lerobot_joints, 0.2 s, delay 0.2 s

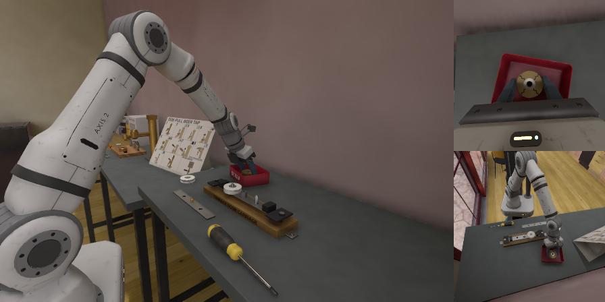R joints -33 30 98 -24 24 -141, 629 327 885, 49 13 -86, 24 -97 -1, 55. Torso joints 382. Camera 220 -402 1170, 39 89 -24, 92 -40 0
{"j1.pos": -33.1, "j2.pos": 30.2, "j3.pos": 98.3, "j4.pos": -23.7, "j5.pos": 23.9, "j6.pos": -141.2, "grip.pos": 50, "t1.pos": 381.9}

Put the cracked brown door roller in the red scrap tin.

{"j1.pos": -33.1, "j2.pos": 31.1, "j3.pos": 98.8, "j4.pos": -25.0, "j5.pos": 22.6, "j6.pos": -139.8, "grip.pos": 46, "t1.pos": 381.9}
